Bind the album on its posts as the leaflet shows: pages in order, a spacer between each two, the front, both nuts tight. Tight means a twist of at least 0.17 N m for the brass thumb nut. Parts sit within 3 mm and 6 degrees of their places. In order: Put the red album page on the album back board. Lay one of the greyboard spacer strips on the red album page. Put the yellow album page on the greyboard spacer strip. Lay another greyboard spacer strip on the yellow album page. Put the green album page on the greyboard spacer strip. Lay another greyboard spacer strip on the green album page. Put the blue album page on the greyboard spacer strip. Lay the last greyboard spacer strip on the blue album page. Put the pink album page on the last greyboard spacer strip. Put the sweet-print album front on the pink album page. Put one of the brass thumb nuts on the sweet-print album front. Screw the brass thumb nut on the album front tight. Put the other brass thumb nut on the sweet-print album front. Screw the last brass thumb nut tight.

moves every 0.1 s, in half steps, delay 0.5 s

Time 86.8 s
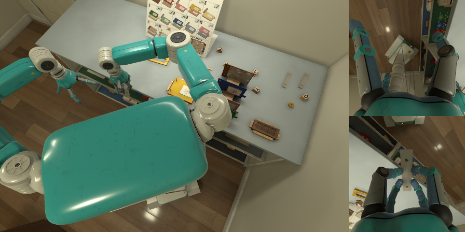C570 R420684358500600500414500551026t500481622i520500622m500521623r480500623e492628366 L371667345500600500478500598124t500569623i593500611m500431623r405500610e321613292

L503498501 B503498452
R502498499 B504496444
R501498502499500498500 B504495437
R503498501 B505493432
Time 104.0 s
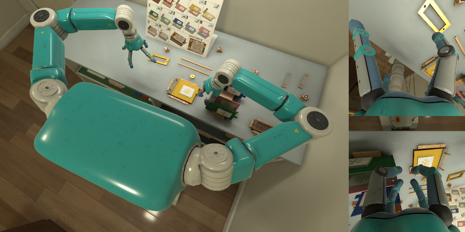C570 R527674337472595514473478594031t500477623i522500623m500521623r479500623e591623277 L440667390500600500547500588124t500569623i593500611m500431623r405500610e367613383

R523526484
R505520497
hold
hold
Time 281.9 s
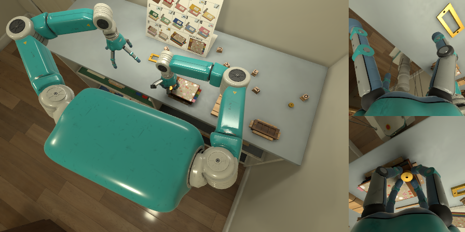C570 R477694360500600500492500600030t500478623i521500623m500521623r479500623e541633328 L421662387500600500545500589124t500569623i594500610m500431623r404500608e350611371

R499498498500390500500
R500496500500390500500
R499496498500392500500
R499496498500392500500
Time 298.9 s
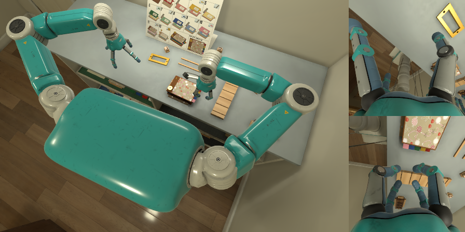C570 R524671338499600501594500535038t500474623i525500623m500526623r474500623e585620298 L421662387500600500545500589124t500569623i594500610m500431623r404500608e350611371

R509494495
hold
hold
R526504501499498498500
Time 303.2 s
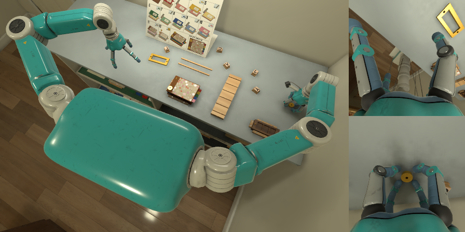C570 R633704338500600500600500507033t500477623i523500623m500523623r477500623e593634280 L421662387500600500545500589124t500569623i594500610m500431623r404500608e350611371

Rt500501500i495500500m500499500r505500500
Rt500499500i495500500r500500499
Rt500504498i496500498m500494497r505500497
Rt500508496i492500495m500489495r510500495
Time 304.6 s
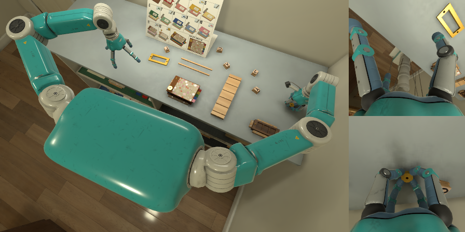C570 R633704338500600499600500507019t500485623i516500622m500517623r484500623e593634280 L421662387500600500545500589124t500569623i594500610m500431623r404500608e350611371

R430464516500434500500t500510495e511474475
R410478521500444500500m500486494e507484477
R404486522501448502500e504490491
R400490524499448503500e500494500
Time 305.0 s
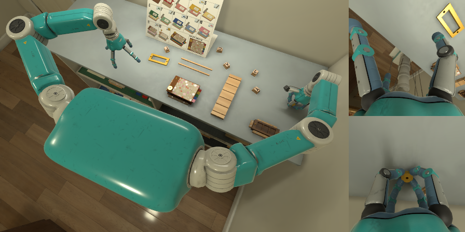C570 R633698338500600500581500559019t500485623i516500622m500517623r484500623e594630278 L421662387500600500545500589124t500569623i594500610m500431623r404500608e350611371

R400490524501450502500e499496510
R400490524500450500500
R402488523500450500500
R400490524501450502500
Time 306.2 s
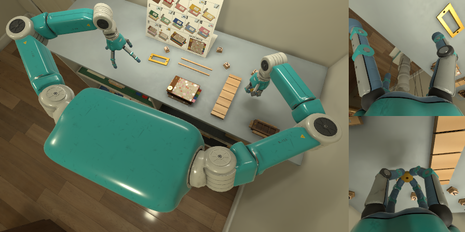C570 R576689353500600500469500595018t500485623i516500622m500516623r484500623e592627284 L421662387500600500545500589124t500569623i594500610m500431623r404500608e350611371

R400488524500450500500
R402490523503450501500
R402492523501450502500
R402490523500450500500
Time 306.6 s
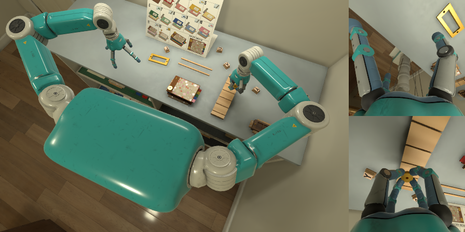C570 R554687358500600500436500577018t500485623i516500622m500516623r484500623e586628295 L421662387500600500545500589124t500569623i594500610m500431623r404500608e350611371

R402490523500450500500
R400490524502450499500
R400490524502448499500e428492552
R402490523500448500500e425492547
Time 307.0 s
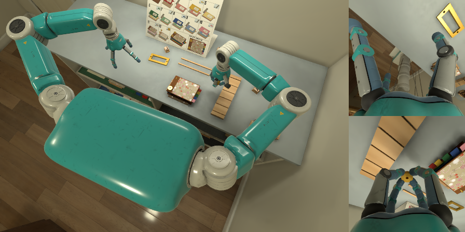C570 R536686363500600500414500552018t500485623i516500622m500516623r484500623e579629305 L421662387500600500545500589124t500569623i594500610m500431623r404500608e350611371

R402490523501450502500e422494541
R402490523501450502500e417496537
R404492522500450500500i489500495m499486493e413496533
R412506520500444500500e416502527
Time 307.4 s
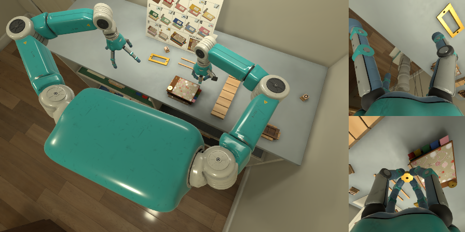C570 R512684369500600500401500512018t500485623i516500622m500516623r484500623e562628320 L421662387500600500545500589124t500569623i594500610m500431623r404500608e350611371

R426520516500444500500e427508518
R457528509503464501500
R483526503
R497516499
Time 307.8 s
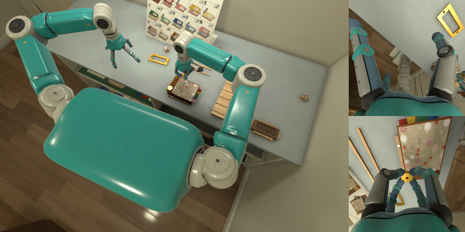C570 R491683375500600500404500473018t500485623i516500622m500516623r484500623e543627328 L421662387500600500545500589124t500569623i594500610m500431623r404500608e350610371

R499504498
hold
hold
hold
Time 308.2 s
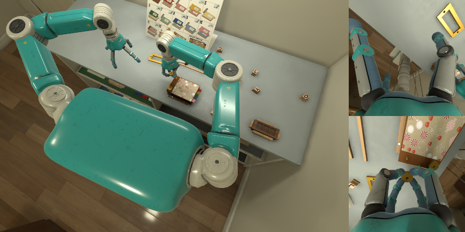C570 R478687378500600500416500445018t500485623i516500622m500516623r484500623e533629331 L421662387500600500545500589124t500569623i594500610m500431623r404500608e350611371

hold
hold
R503498498
R508498498
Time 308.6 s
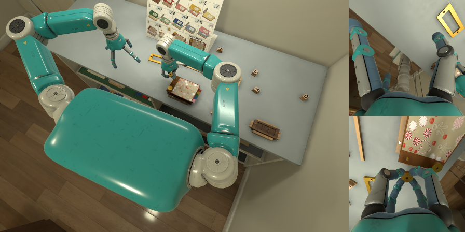C570 R478689378500600501417500445018t500485623i516500622m500516623r484500623e533630331 L421662387500600500545500589124t500569623i594500610m500431623r404500608e350611371

R510500497499500498500m499486493
R511500496m499486493
R511500496m499486493
R511498496m499486493
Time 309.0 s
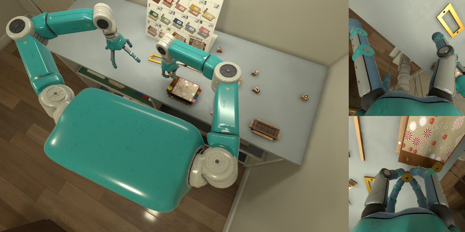C570 R478689378500600501417500445018t500485623i516500622m500516623r484500623e533630331 L421662387500600500545500589124t500569623i594500610m500431623r404500608e350611371

R510498497498500501500m499486493
R509500495m499486493
R510500497m499486493
R510500497m499486493
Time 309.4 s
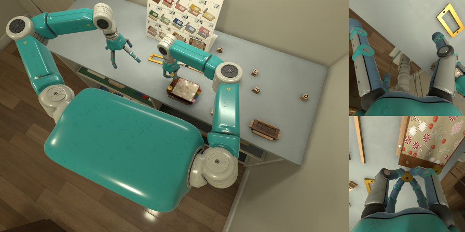C570 R480690377501600500417501445018t500485623i516500622m500516623r484500623e535631330 L421662387500600500545500589124t500569623i594500610m500431623r404500608e350611371

R510498497m499486493
R511500496m499486493
R509500495m499486493
R505502497m499486493
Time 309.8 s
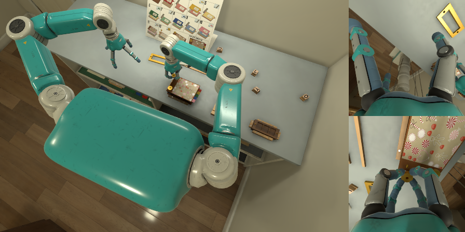C570 R482690377500600499417500445018t500485623i516500622m500516623r484500623e537631330 L421662387500600500545500589124t500569623i594500610m500431623r404500608e350611371

R502502499m499486493
R502502499m499486493
R501502497m498486493
R499502498m498486493
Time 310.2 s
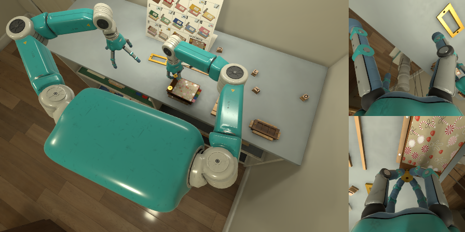C570 R485691376500600500417500445018t500485623i516500622m500516623r484500623e539631329 L421662387500600500545500589124t500569623i594500610m500431623r404500608e350611371

R499502498m498486493
R499502498m498486493
R499502498m498486493
R499502498m498486493
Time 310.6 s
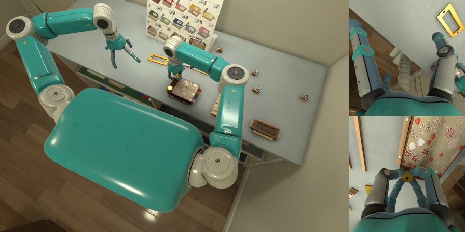C570 R485692376500600499417500445018t500485623i516500622m500516623r484500623e540632329 L421662387500600500545500589124t500569623i594500610m500431623r404500608e350611371

R499502498m498486493
R501502497m498486493
Rm498486493
Rm498486493
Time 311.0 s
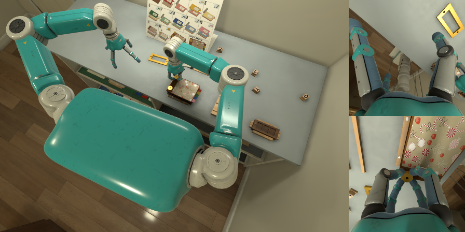C570 R485693376500600500417500445018t500485623i516500622m500516623r484500623e539632329 L421662387500600500545500589124t500569623i594500610m500431623r404500608e350611371

R499498498m498486493
Rm498486493
Rm498486493
R499498498500526500500m498486493
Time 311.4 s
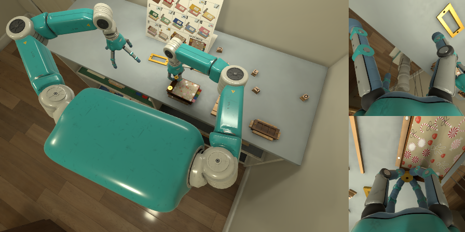C570 R485694376500600499417500445018t500485623i516500622m500516623r484500623e539633329 L421662387500600500545500589124t500569623i594500610m500431623r404500608e350611371

R499498498500570500500m498486493
R499498498501602497500m498486493r513499494e499504498
R499498498501614497500m498486493
R499498498500616500500m498486493
R499498498500616500500m498486493e501510497
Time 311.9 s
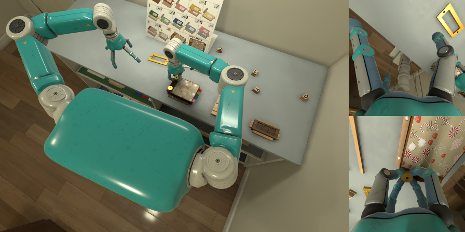C570 R485694376500600500415500447018t500485623i516500622m500516623r484500623e539633329 L421662387500600500545500589124t500569623i594500610m500431623r404500608e350611371

R499498498502616499500m498486493
R499498498501618497500i489499495m498486493r513499494
R499498498500616500500i489499495m498486493r513499494e501510497
R499498498500616500500i489499495m498486493r513499494
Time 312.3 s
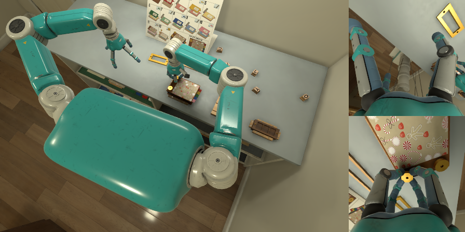C570 R485694376501600500402501517018t500485623i516500622m500516623r485500623e539634329 L421662387500600500545500589124t500569623i594500610m500431623r404500608e350611371

R499498498502616499500i489499495m498486493r513499494
R499498498501618497500i489499495m498486493r513499494e496508500
R499498498499616498500i489499495m498486493r513499494
R499498498500616500500i489499495m498486493r513499494
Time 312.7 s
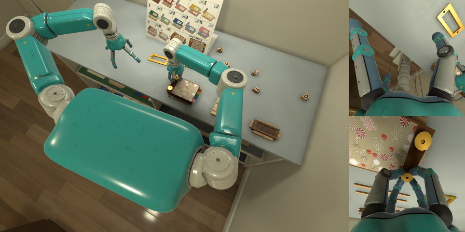C570 R485694376500600500449501586018t500485623i516500622m500516623r484500623e539637328 L421662387500600500545500589124t500569623i594500610m500431623r404500608e350611371

R499498498502616499500i489499495m498486493r513499494
R500498500502614499500i489499495m498486493r513499494
R500498500502616499500i489499495m498486493r513499494e496512498
R499498498501616497500i490499495m498486493r513499493
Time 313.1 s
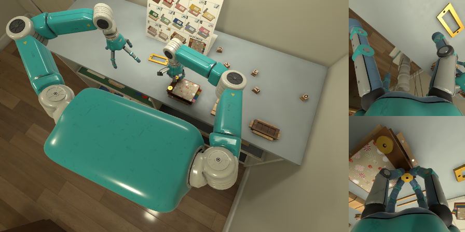C570 R485694376501600499541500591018t500485623i516500622m500516623r484500623e539639328 L421662387500600500545500589124t500569623i594500610m500431623r404500608e350611371

R500498500500602500500i490499495m498486493r513499493
R500498500500576500500i489499495m498486493r513499493
R499498498502548499500i490499496m498486493r513499494
R499498498502522499500i490499495m498486493r513499494
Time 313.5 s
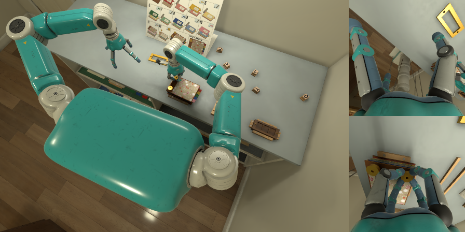C570 R485694376500600500592500539018t500485623i516500622m500516623r484500623e538642327 L421662387500600500545500589124t500569623i594500610m500431623r404500608e350611371

Ri489499495m498486493r513499494
Ri489499495m498486493r513499494
Ri489499495m498486493r513499494
Rt500505498i495500498m499493497r507500497
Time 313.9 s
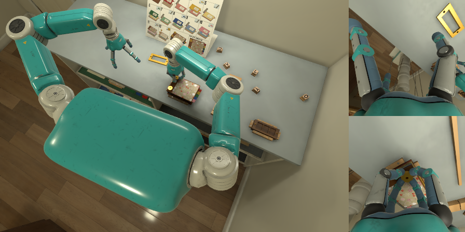C570 R485694376500600500596500471018t500485623i516500622m500516623r484500623e537645326 L421662387500600500545500589124t500569623i594500610m500431623r404500608e350611371

R500498500500502500500t500499500i499500500m500499500r501500500
R500496500500478500500t500498500i501500500m500501500r499500500
R502494499500434500500t500497500i503500500m500503500r497500500e505484504
R501494497500402500500t500497500i504500500m500504500r497500500
R499494498500394500500t500497500r497500500
R499496498498390501500i501500500m500502500
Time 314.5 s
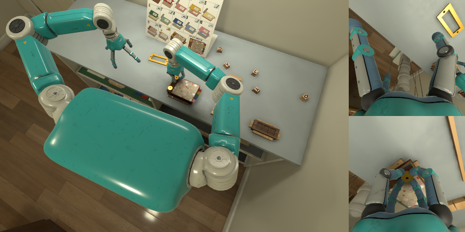C570 R485694376500600500595500469019t500484623i517500623m500517623r484500623e537645326 L421662387500600500545500589124t500569623i594500610m500431623r404500608e350611371

R500498500498390501500t500498500i501500500
R500498500499390503500e505482504
R499498498501392502500r499500500
R501496497500390500500
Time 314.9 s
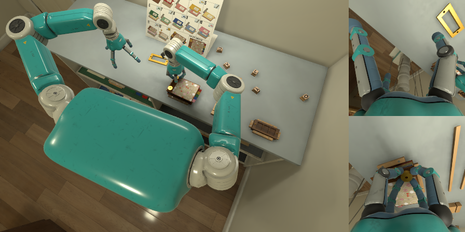C570 R485694376500600500600500509025t500481624i519500623m500519623r481500623e538643327 L421662387500600500545500589124t500569623i594500610m500431623r404500608e350611371

R499496498500390500500
R500496500498390501500
R499498498498392501500
R499498498499392503500
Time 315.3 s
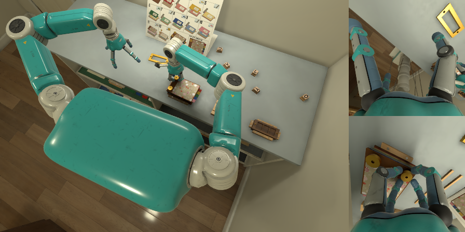C570 R485694376500600499562501578030t500479623i521500623m500521623r479500623e539640328 L421662387500600500545500589124t500569623i594500610m500431623r404500608e350611371

R499496498501390502500e504486502
R499496498500392500500
R499498498500390500500
R499498498498390501500
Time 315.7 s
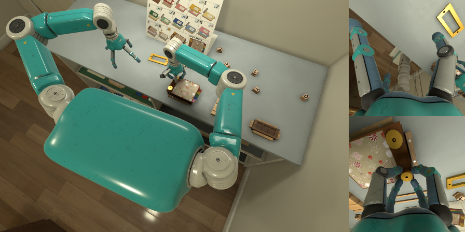C570 R485694376500600499477501597030t500478623i521500623m500521623r478500624e539637328 L421662387500600500545500589124t500569623i594500610m500431623r404500608e350611371

R501496497499390503500
R499496498501390502500
R499498498501390502500e501488502
R499498498500392500500
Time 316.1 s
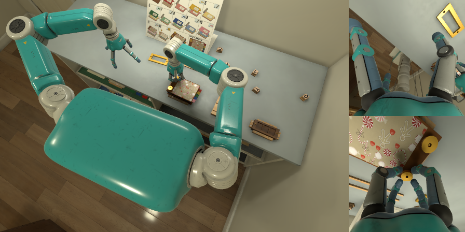C570 R485694376500600500419501559030t500478623i521500623m500521623r478500624e539635329 L421662387500600500545500589124t500569623i594500610m500431623r404500608e350611371

R502496499500392500500
R500496500500390500500
R500496500500390500500
R499498498499390503500
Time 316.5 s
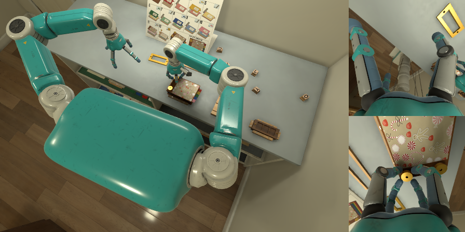C570 R485694376500600500404500472030t500478623i521500623m500521623r478500624e539633329 L421662387500600500545500589124t500569623i594500610m500431623r404500608e350611371

R499498498499392503500e501492502
R501498497500392500500
R501496497500390500500
R499496498500414500500t500506500i495500500m500494500r506500500
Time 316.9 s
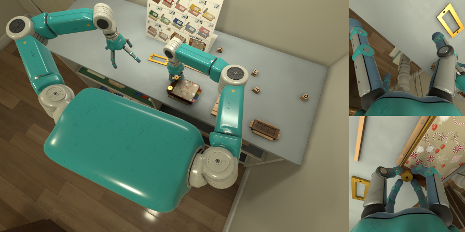C570 R485694376500600500444500417030t500478623i521500623m500521623r478500624e539632329 L421662387500600500545500589124t500569623i594500610m500431623r404500608e350611371

R500496500501456502500
R499498498t500506499r506500499
R499498498500500500500t500504499i495500500m500496499r502500499
Rt500501499i499500500m500498499r502500499
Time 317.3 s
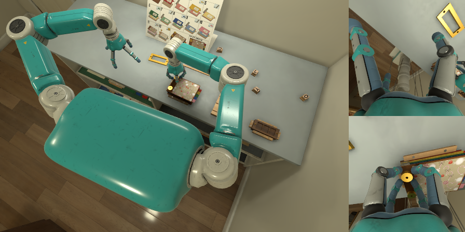C570 R485694376501600500531499405030t500478623i521500623m500521623r478500624e539631329 L421662387500600500545500589124t500569623i594500610m500431623r404500608e350611371

Rt500505498i495500498m500493497r508500497
Rt500508496i490500494m500487494r513500494
Ri491500495m500489495r512500495
R499498498500526500500t500507497r511500495
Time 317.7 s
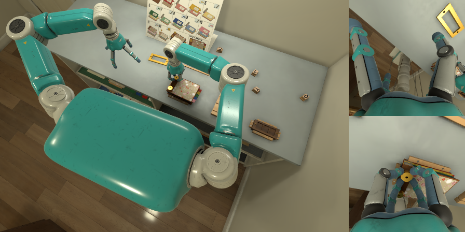C570 R485694376500600500557500418021t500483624i517500623m500518624r482500624e540631329 L421662387500600500545500589124t500569623i594500610m500431623r404500608e350611371

R499496498500572500500
R499496498500604500500e500500500
R499498498501614497500
R499496498501616497500
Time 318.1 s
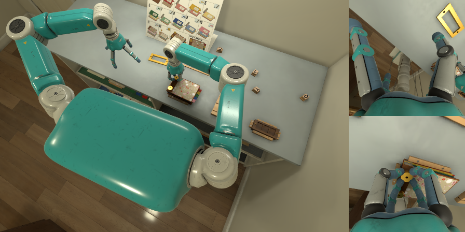C570 R485694376500600500557500418020t500484623i516500623m500517623r483500623e539631329 L421662387500600500545500589124t500569623i594500610m500431623r404500608e350611371

R499496498502616499500
R502498499502614499500
R502496499500616500500e502504499
R499496498499618498500
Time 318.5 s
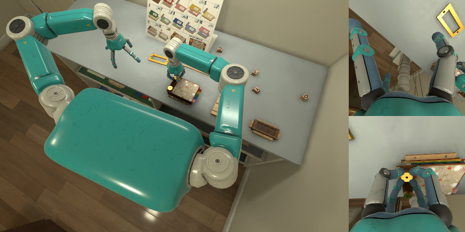C570 R485694376500600499516499401019t500484623i516500623m500516623r484500623e539631329 L421662387500600500545500589124t500569623i594500610m500431623r404500608e350611371

R499498498499618498500t500508497i491500496m500488495r511500495
R499498498501616497500i490500496
R499496498501616497500e499506498
R500496500502616499500
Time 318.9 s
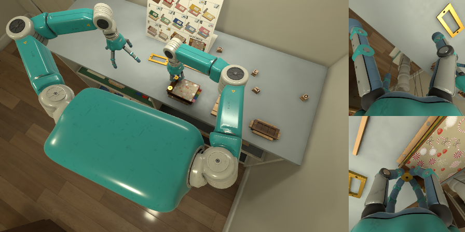C570 R485694376500600500437500422019t500484623i516500622m500516623r484500623e540633329 L421662387500600500545500589124t500569623i594500610m500431623r404500608e350611371

R500498500502616499500
R502498499500614500500e500506500
R502498499500616500500t500509495i488500494m500487493r512500494
R500498500501616497500t500507496i490500495m500489495r510500496
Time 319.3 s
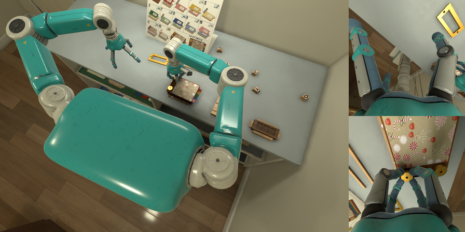C570 R485694376501600499400501508019t500484623i516500623m500516623r484500623e539634329 L421662387500600500545500589124t500569623i594500610m500431623r404500608e350611371

R499498498501616497500t500508496i489500495m500488494r511500495
R501496497502616499500t500509495i488500494m500487493r513500494
R502496499500616500500t500507497i492500496m500490496r509500496e500506500
R502498499500616500500
